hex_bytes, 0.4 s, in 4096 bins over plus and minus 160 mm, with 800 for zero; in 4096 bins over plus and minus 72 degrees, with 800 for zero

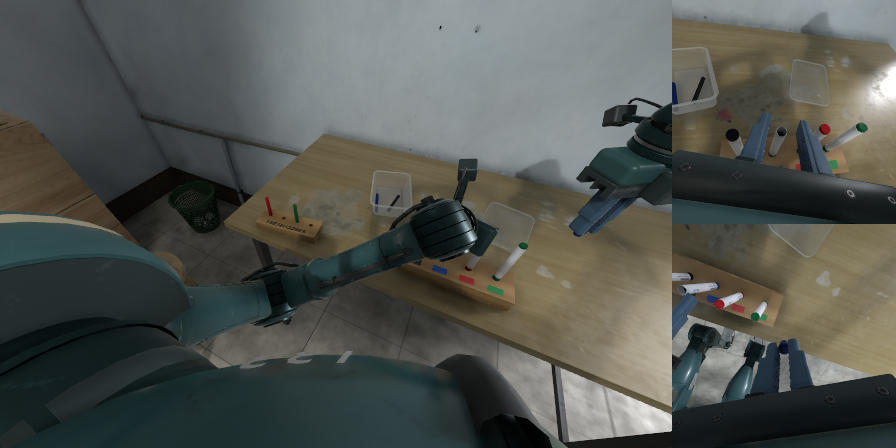R 386 274 266, 0 100 -1, 99 0 13, 12. L 240 339 335, 54 57 62, 75 1 -66, 32. Base. Camera 496, 0 72 70, 100 0 0

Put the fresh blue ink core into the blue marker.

8EA697859800800800FFE7E87F57518008AB7FEB54800800800
